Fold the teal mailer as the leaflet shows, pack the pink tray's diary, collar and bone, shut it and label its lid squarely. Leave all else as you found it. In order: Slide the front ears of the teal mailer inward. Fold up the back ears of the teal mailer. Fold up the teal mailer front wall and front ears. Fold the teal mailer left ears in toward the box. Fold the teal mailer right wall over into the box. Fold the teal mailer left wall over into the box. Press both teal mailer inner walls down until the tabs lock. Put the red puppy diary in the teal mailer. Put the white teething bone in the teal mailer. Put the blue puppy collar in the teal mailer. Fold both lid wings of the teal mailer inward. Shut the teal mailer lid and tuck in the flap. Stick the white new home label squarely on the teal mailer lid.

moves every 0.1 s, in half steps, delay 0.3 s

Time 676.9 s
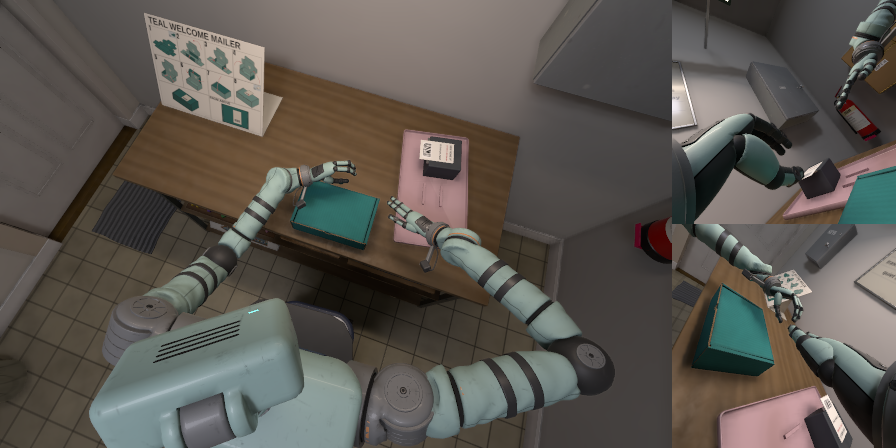C571 R552710318489598517445479581023t547587562i522620582m504626589e603643234 L513710358586551505451584478028t513481604i518441605m503440605e424710293

L513488499521506498500
Rm500499500 L503494499507502499500
Rm500503496
Rm500503496
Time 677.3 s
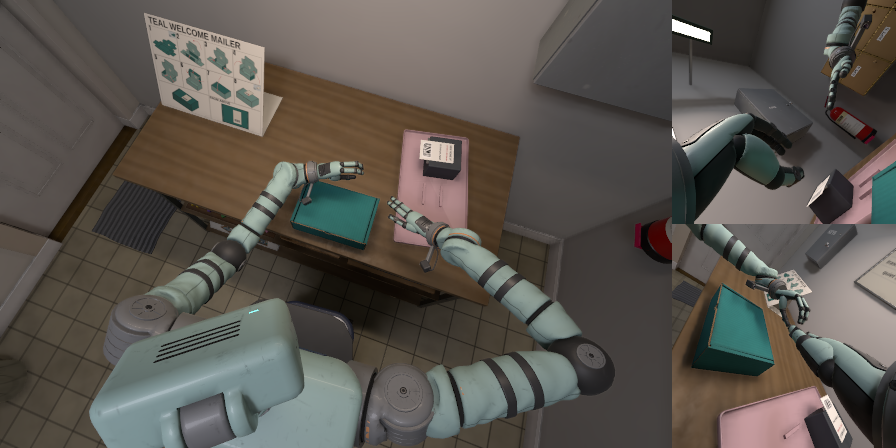C571 R552710318489598517445479581023t547587562i522620582m504626589e603643234 L519707358588546512453588504028t513481604i518441605m503440605e431707295

hold
hold
hold
R495496498 L496498498
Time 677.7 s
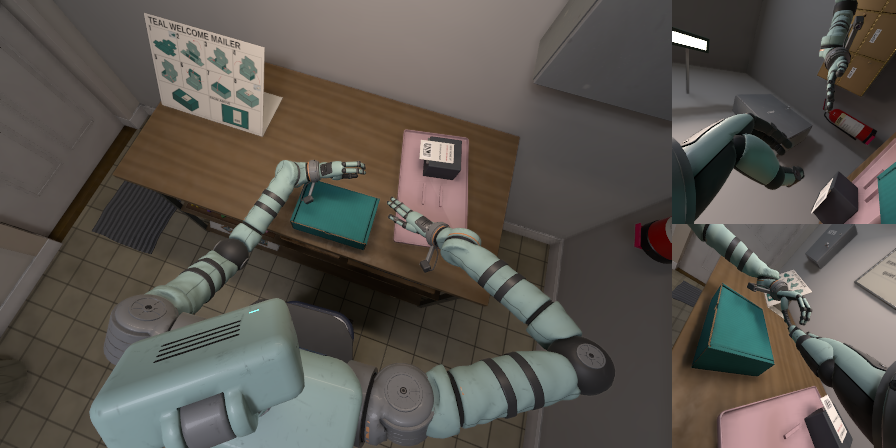C571 R552710318489598517445479581023t547587562i522620582m504626590e603643234 L519707358588546513453588507028t513481604i518441605m503440605e432706296

hold
hold
L496496498
Rt506496502i500498503m500502497
Rt518478514i498489511m500497502
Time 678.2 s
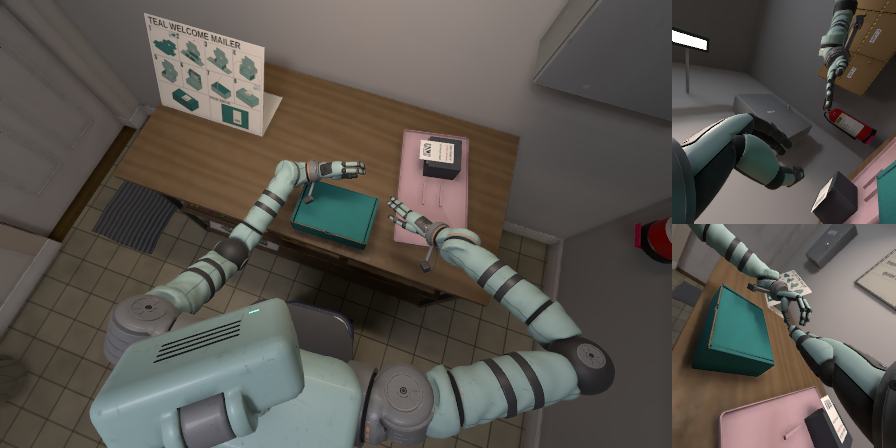C571 R552710318489598517445479581023t547587562i522620582m504626589e603643234 L519707358588546513453588507028t513481604i518441605m503440605e431706296

Rt515452530i497479518m500481512
Rt491430539i496473519m500472514
Rt453421530m500471511
Rt454446516i498486506
Rt465470502m500490501
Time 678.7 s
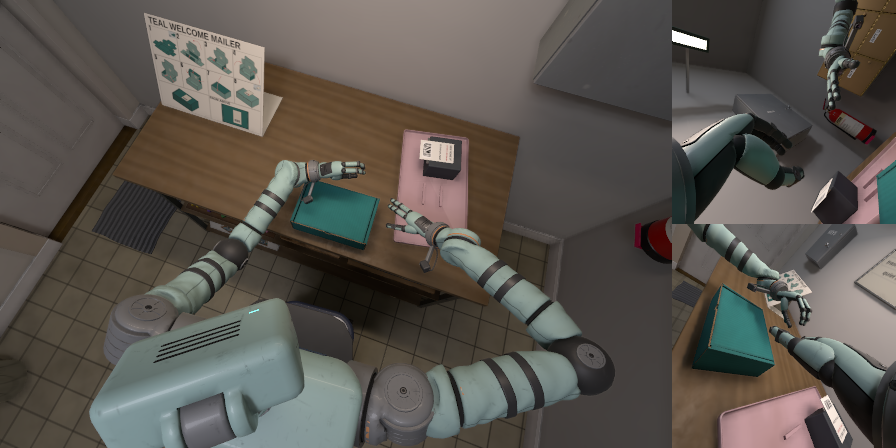C571 R552710318489598517445479581039t565560581i520607595m504616598e603643234 L519707358588546513453588507028t513481604i518441605m503440605e431706296

Rt484486497i500498501
Rt492492498
L496496498
Rt499498499 L495496498
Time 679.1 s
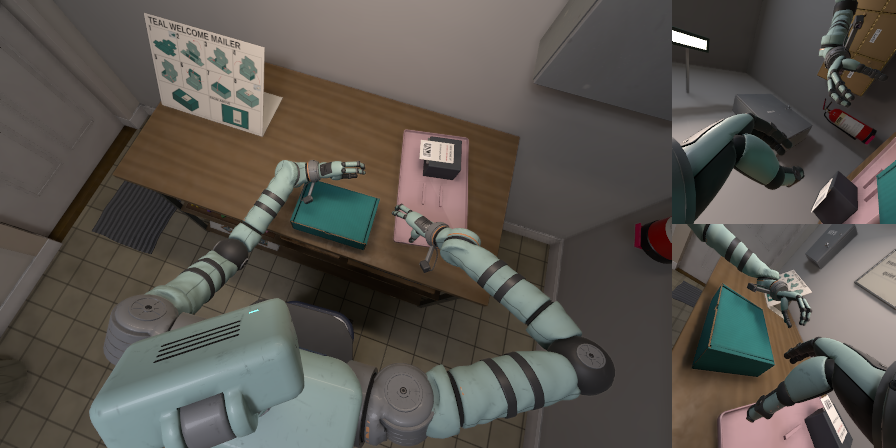C571 R552710318489598517445479581080t518496605i518589604m504591605e603643234 L519707358588546513453588507028t513481604i518441605m503440605e431706296

L494496499 B500500499
L494496499 B500500497
L491496500 B501500496
L489498500500498500500 B501500496
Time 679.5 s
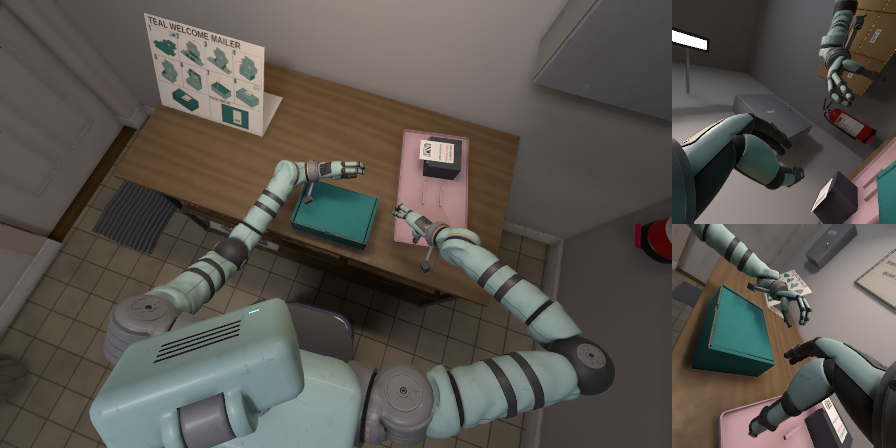C571 R552710318489598517445479581080t513490603i518590604m504590605e603643234 L519707358588546513453588507028t513481604i518441605m503440605e431706296

R496498498 L488498501 B500500496
L487496501500498500500 B500500495
L486496498500496500500 B501500493
L483496499 B501500492
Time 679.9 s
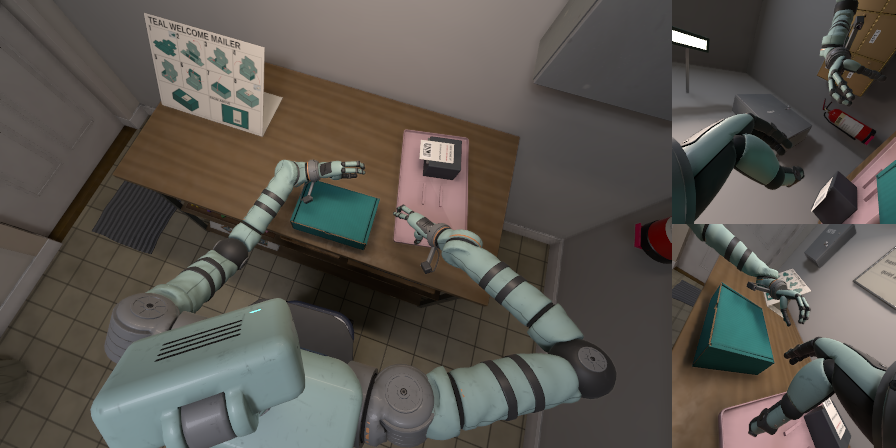C571 R553710317489598517446479582080t513490603i518589604m504590605e603643233 L519707358588546512453588507028t513481604i518441605m503440605e431706296

L481496503500496500500 B501500492
L480496504 B501500491
L479498504501496498500 B501500490
L477498503501496498500 B501500490
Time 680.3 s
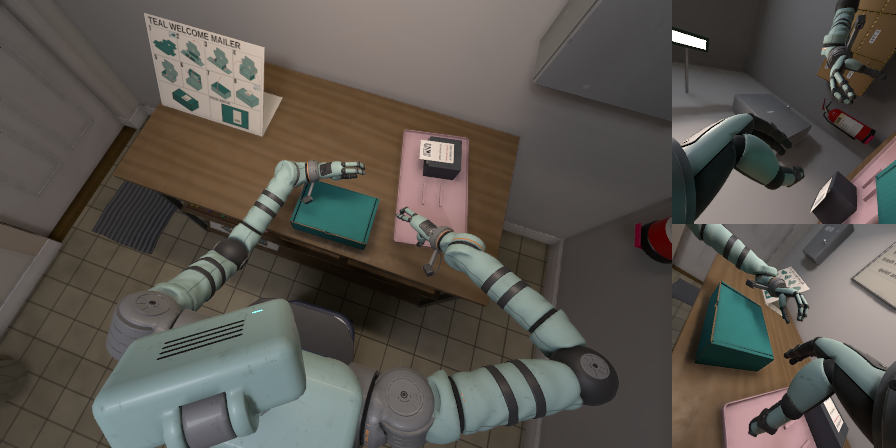C571 R555710315489598518448479583080t513490603i518589604m504590605e603643230 L519707358588546512453588507028t513481604i518441605m503440605e430708296

L475496502500496500500 B502501489
L473496501500496500500 B502501488
L472498503500494500500 B502500487
L472498505500494500500 B501500487
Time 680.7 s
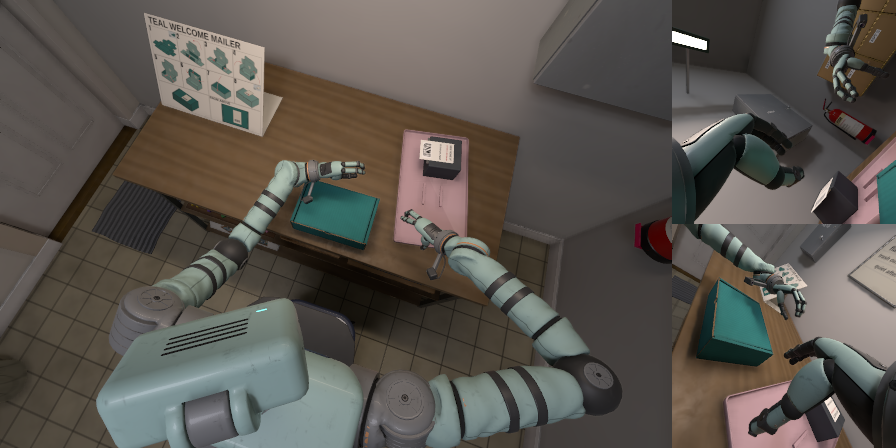C571 R558710313490598518450479584080t513490603i518589604m504590605e604643227 L519707358588546513453588507028t513481604i518441605m503440605e430709296

L472496503500494500500 B501500486
L469494501501494498500 B502500485
L467496505501494498500 B502500484
L466498507500494500500 B502500484
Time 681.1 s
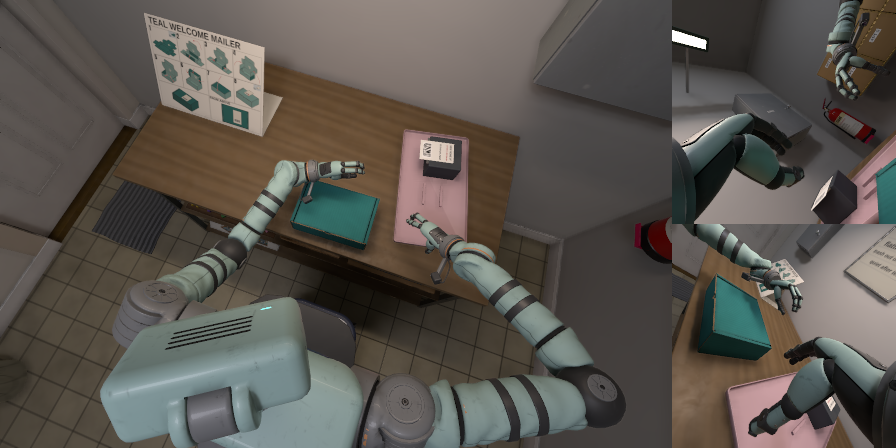C571 R561710311490598518454479586080t513490603i518589604m504590605e604643222 L518707358588546513453588507028t513481604i518441605m503440605e429711297

L464498506500494500500 B502500483
L463498505500494500500 B502501482
L463496505500492500500 B502501482
L461496504500492500500 B503500482
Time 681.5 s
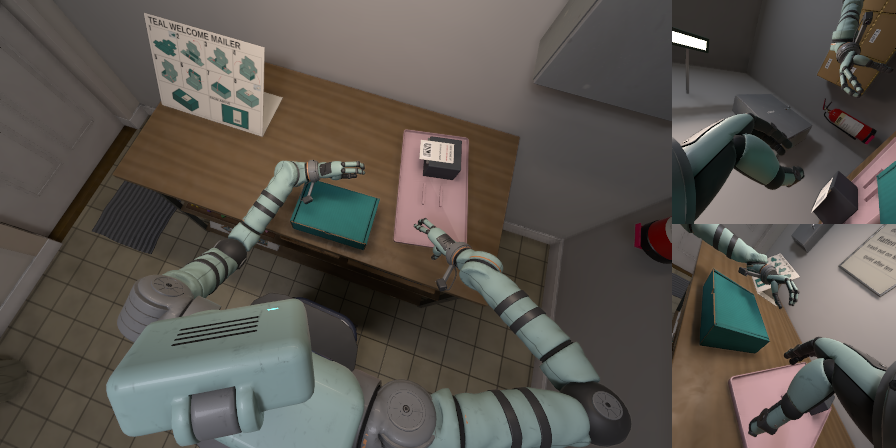C571 R566710307491598519458479588080t513490603i518589604m504590605e604643216 L519707358588546513453588507028t513481604i518441605m503440605e428714298

L461498504501492498500 B503500481
L462498507500492500500 B502500480
L459498508500492500500 B502500479
L458496505501492498500 B503501479
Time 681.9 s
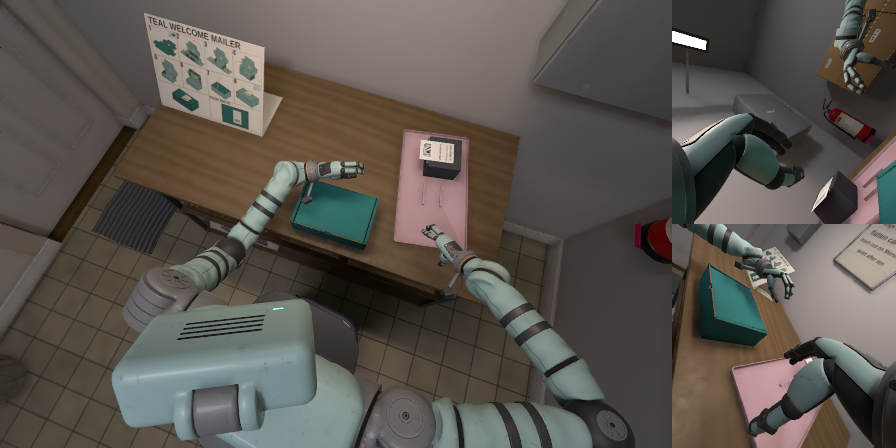C571 R570710302493598519463479591080t513490603i518589604m504590605e604643210 L518707358588546513453588507028t513481604i518441605m503440605e427716299

L456498505500492500500e468504492 B503501479
L455498508500492500500 B502500479
L455496508500492500500 B502500478
L456496506500492500500 B503500477
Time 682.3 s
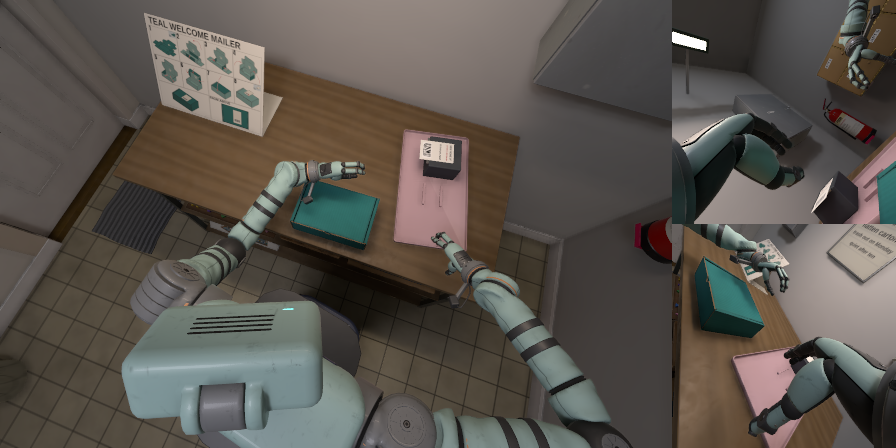C571 R576710296494598520469479593080t513490603i518589604m504590605e603643202 L519707358588546513453588508028t513481604i518441605m503440605e426718300

L456498506499490497500 B503500477
L455498508499490497500 B503501477
L453498507500492500500 B503501477
L450498508500492500500 B503500476
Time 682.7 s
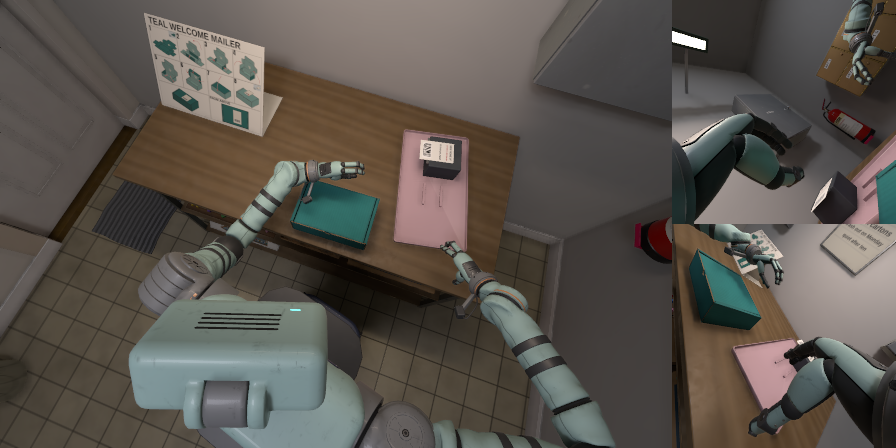C571 R581710290495598520476479595080t513490603i518589604m504590605e602643195 L519707358588546513453588508028t513481604i518441605m503440605e424719302

L450496508500490500500 B503500476
L453496507500490500500 B503501476
L453498507500490500500 B503501476
L450498508501490498500 B503500475
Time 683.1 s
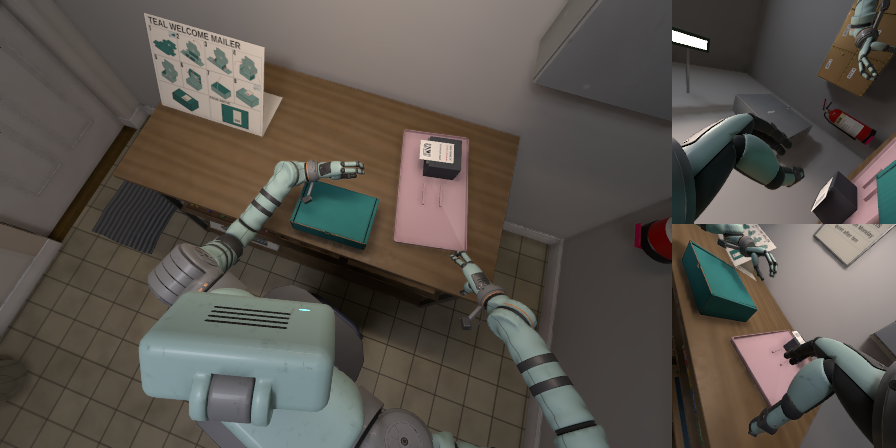C571 R586710283497598520483479596080t513490603i518589604m504590605e599643186 L518707358588546512453588507028t513481604i518441605m503440605e423720302

L450498508501490498500 B503500475
L453498507500490500500 B503500475
L451498507500490500500 B503500475
L450496508500490500500 B503500475
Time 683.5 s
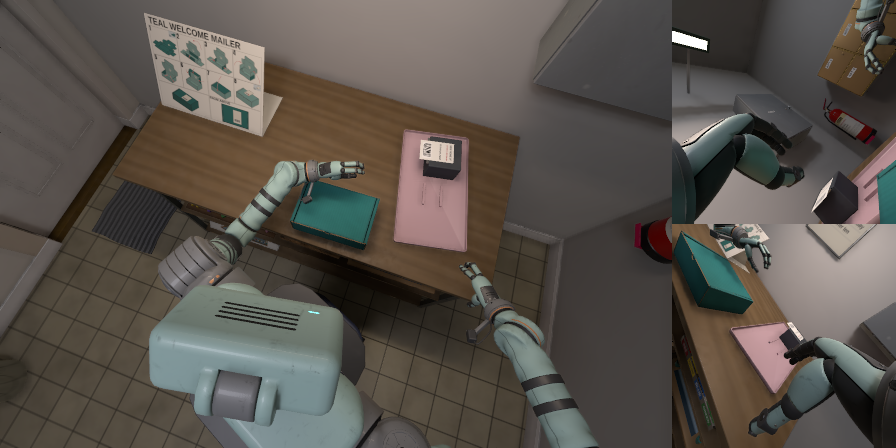C571 R590710275498598521490479597080t513490603i518589604m504590605e597643178 L518707358588546513453588507028t513481604i518441605m503440605e423721303

L450496508500490500500 B503501476
L450498508500490500500 B503501476
L450498508500490500500 B503500475
L450498508501490498500 B503500475
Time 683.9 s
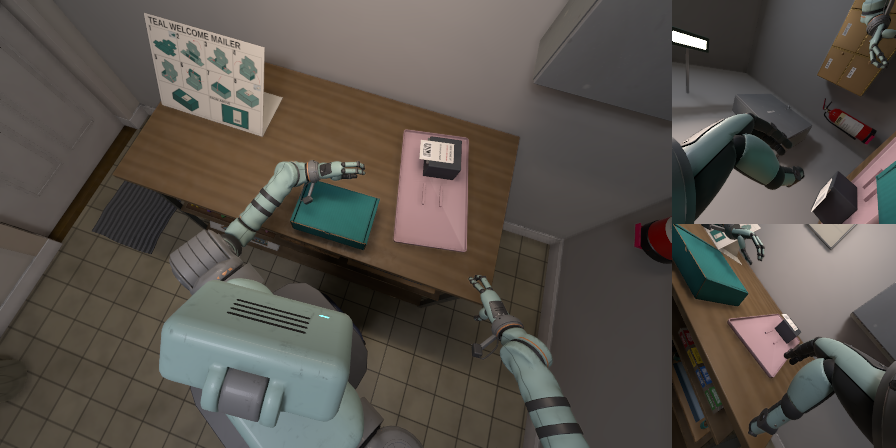C571 R595710267500598521497479598080t513490603i518589604m504590605e593643169 L519707358588546513453588507028t513481604i518441605m503440605e422721304

L453498507501492498500 B503501475
L452498509500492500500 B503501475
L449498510500490500500 B503500476
L450498508500490500500 B503500476
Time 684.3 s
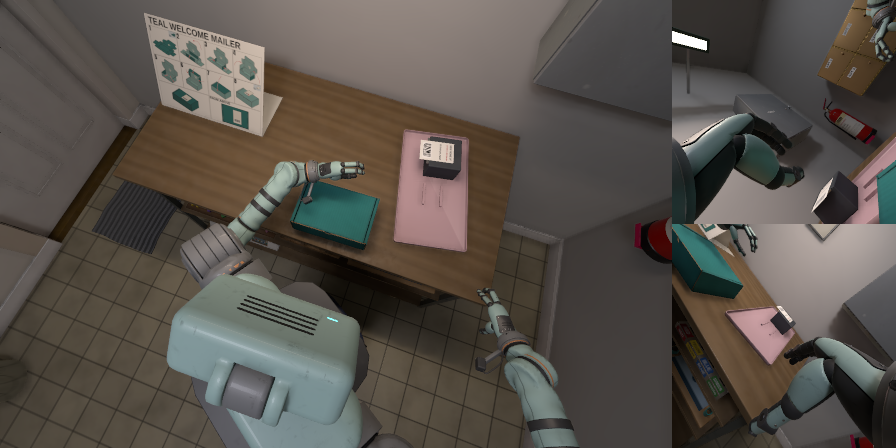C571 R598710259501598521505479598080t513490603i518589604m504590605e589643161 L518707358588546513453588507028t513481604i518441605m503440605e422721303

L453498507500490500500 B503500476
L456496506500490500500 B503500476
L456498506500490500500 B503501477
L453498507501492498500 B503501477
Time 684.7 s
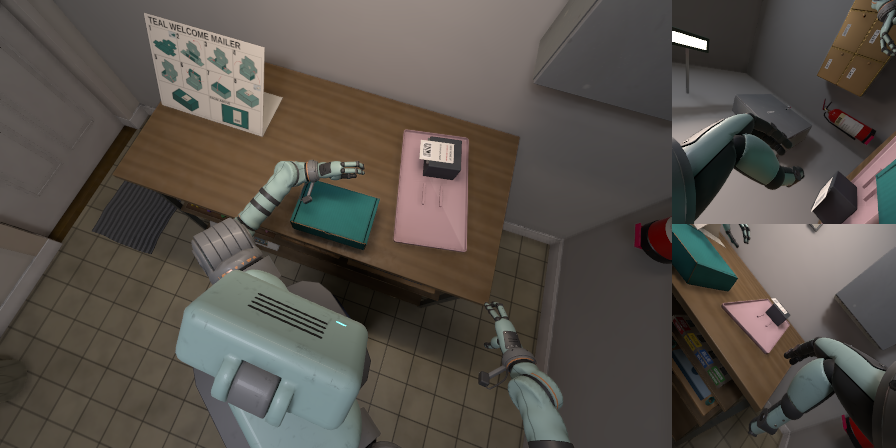C571 R600710251503598520511479597080t513490603i518589604m504590605e585643154 L518707358588546513453588507028t513481604i518441605m503440605e422720304

L452498509499492497500 B503500477
L455498508498490499500 B502500477
L457496507500490500500 B502500478
L457496507500492500500 B503500478
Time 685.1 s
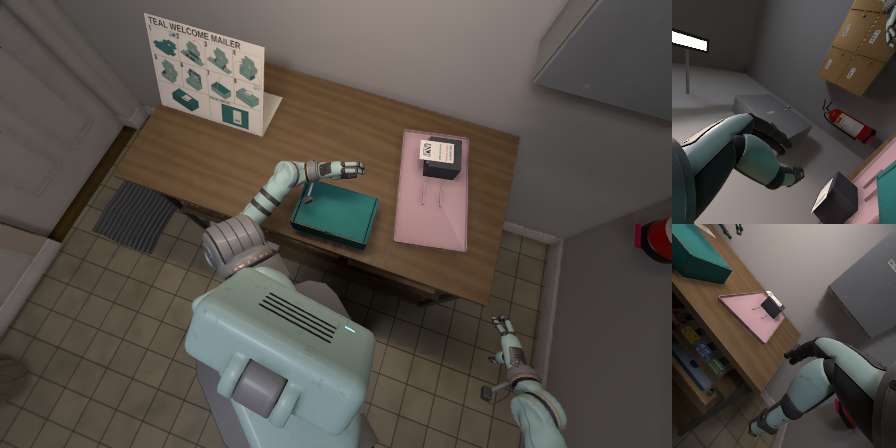C571 R602710242504598520519479596080t513490603i518589604m504590605e580643147 L518707358588546513453588508028t513481604i518441605m503440605e423719303

L457498507500492500500 B503501479
L459500508500492500500 B502501479
L459498508500492500500e478492481 B502500480
L460496506501492498500e478492481 B503500480
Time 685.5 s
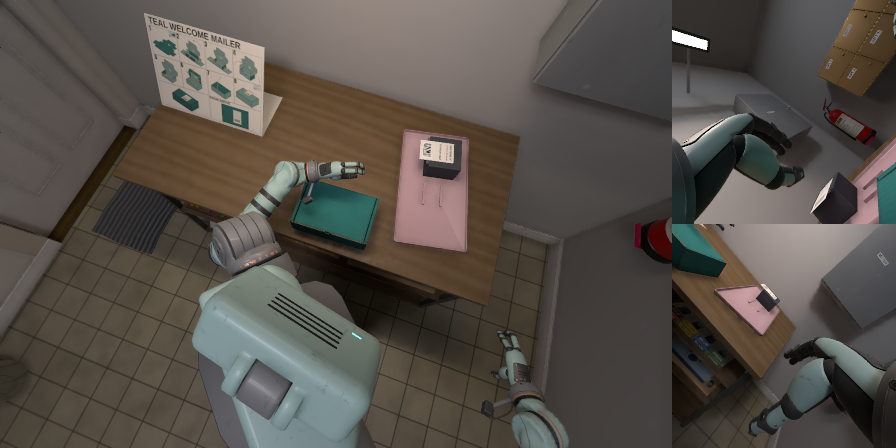C571 R604710233506598520526479594080t513490603i518589604m504590605e574643140 L518707358588546513453588507028t513481604i518441605m503440605e424717302

L461498504501492498500 B503500481
L464498508500492500500 B502500481
L464498508500494500500 B502500482
L463498505500494500500 B502501482
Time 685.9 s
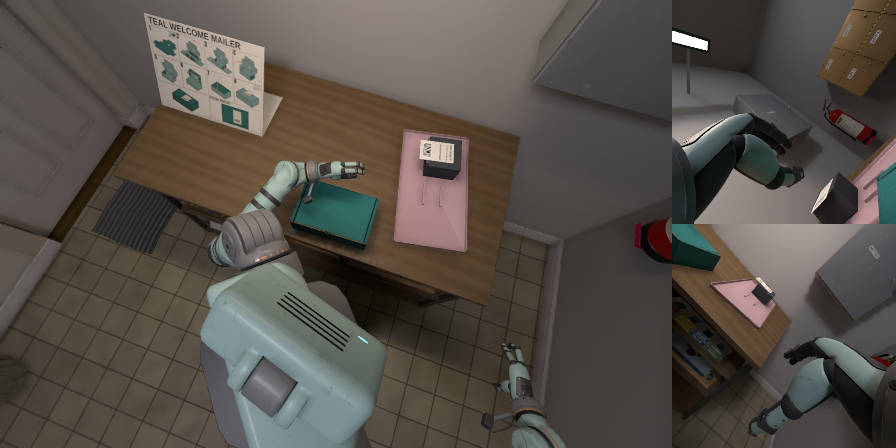C571 R604710226507598519532479593080t513490603i518589604m504590605e569643135 L518707358588546513453588507028t513481604i518441605m503440605e424716302

L464496506500492500500 B502501483
L466498507500492500500 B502500484
L469498506500494500500 B502500485
L472496505500494500500 B502500485
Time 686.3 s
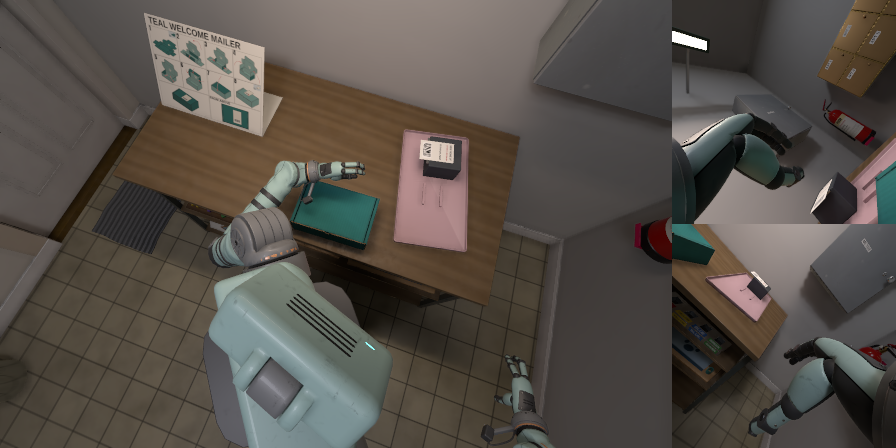C571 R605710220508598519537479591080t513490603i518589604m504590605e564643130 L518707358588546512453588507028t513481604i518441605m503440605e425714301

L472498505 B502500485
L472498505500496500500 B502500486
L473498506501494498500 B501501487
L476498505501494498500 B501501488
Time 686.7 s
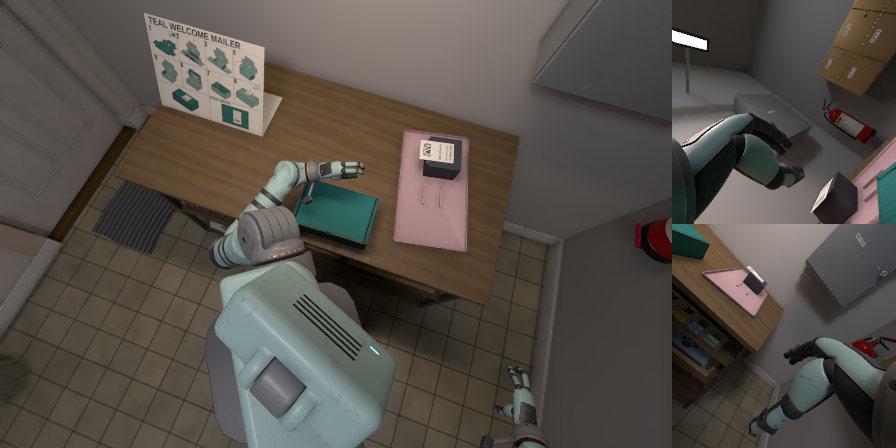C571 R605710214509598519541479589080t513490603i518589604m504590605e560643127 L519707358588546513453588507028t513481604i518441605m503440605e426713299

L476498505500496500500 B501500489
L478498505500496500500 B502500490
L480496504500496500500 B502500490
L483496503500496500500 B501500491
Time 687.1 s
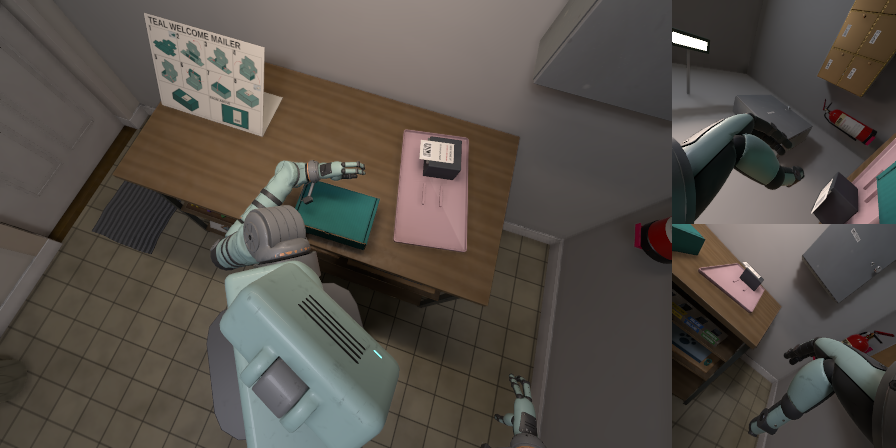C571 R604710209510598518545479587080t513490603i518589604m504590605e556643124 L518707358588546513453588508028t513481604i518441605m503440605e428712299

L483498503500496500500 B501500492
L483498503 B501500493
L486498502498498499500 B501500493
L488498501 B500500494
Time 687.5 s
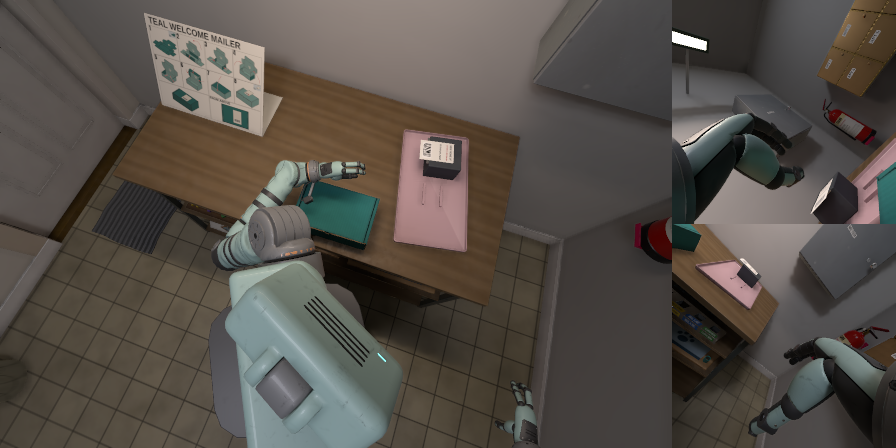C571 R604710206510598518547479586080t513490603i518589604m504590605e553643122 L519707358588546513453588508028t513481604i518441605m503440605e429711298

L488498501500498500500 B500500495
L490498502 B501500496
L493496501500498500500 B501500497
L495498502 B500500498
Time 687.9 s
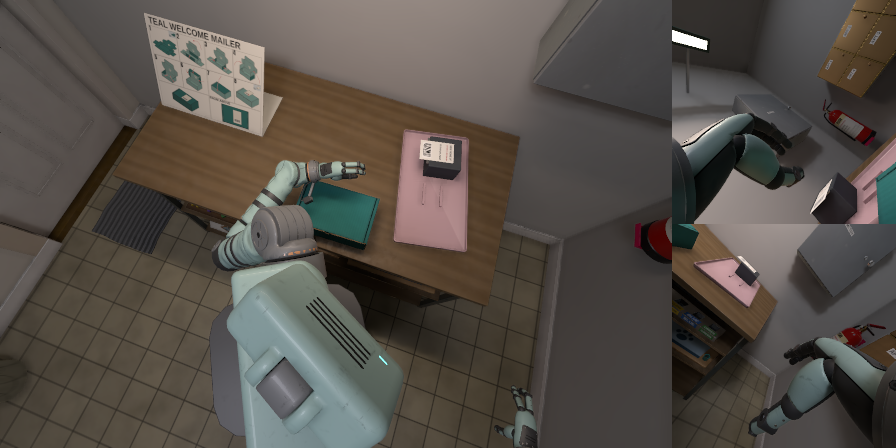C571 R604710203510598518549479585080t513490603i518589604m504590605e551643120 L519707358588546512453588507028t513481604i518441605m503440605e429710298

B500500498
L496498500
hold
hold
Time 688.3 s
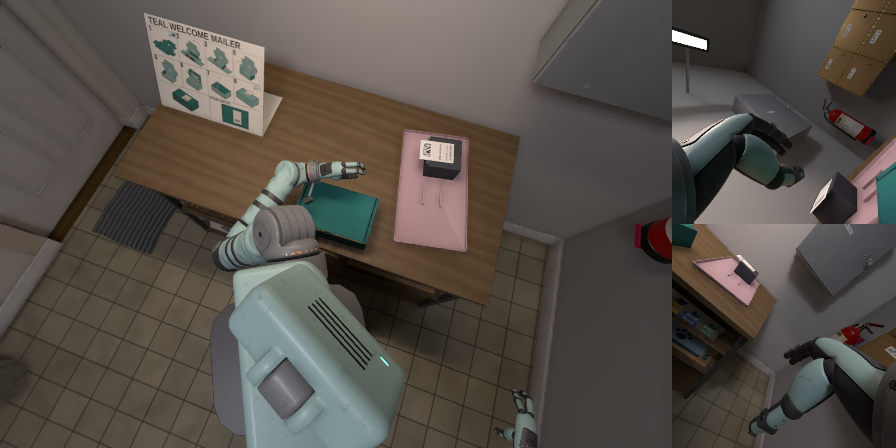C571 R604710202511598518550479584080t513490603i518589604m504590605e550643120 L519707358588546512453588507028t513481604i518441605m503440605e430710297

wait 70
Le484488511
Le466470522
Le460462530
Le470470524
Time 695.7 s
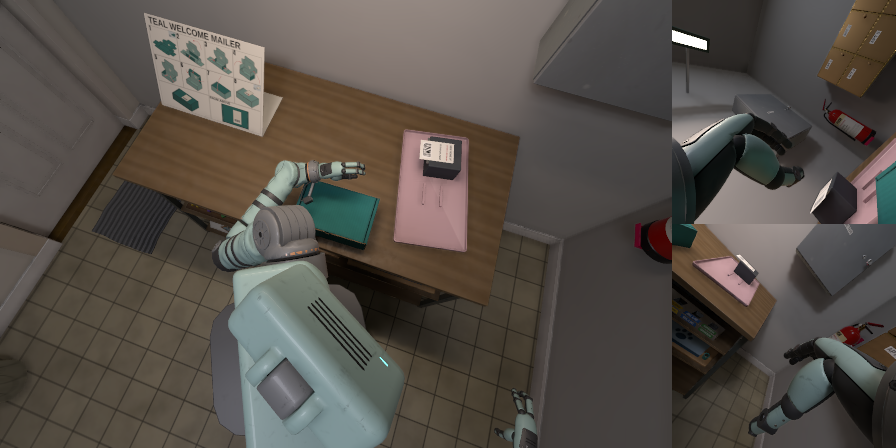C571 R603710202511598518550479584080t513490603i518589604m504590605e550643120 L519707358588546512453588507028t513481604i518441605m503440605e430710297

hold
hold
hold
hold
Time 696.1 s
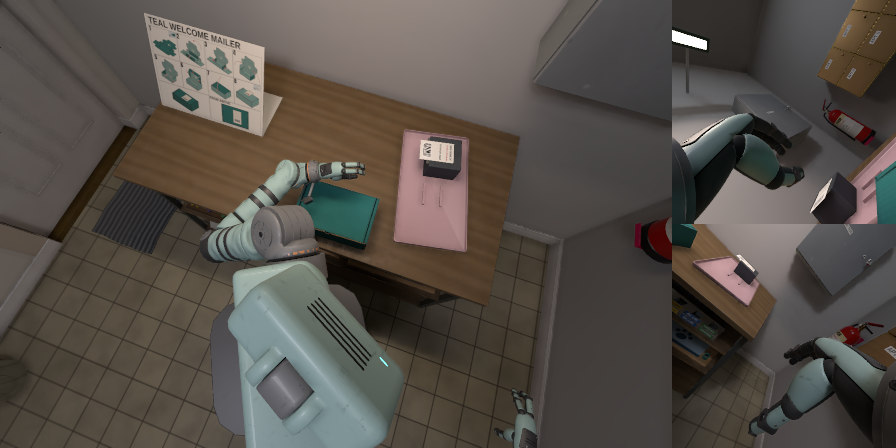C571 R603710202511598518550479584080t513490603i518589604m504590605e550643120 L519707358588546512453588507028t513481604i518441605m503440605e423703303

L529506528498504504500e529520537
L560514557495510506500e560536573
L572516569494512508500e564526592
L571516571494510508500e567518591
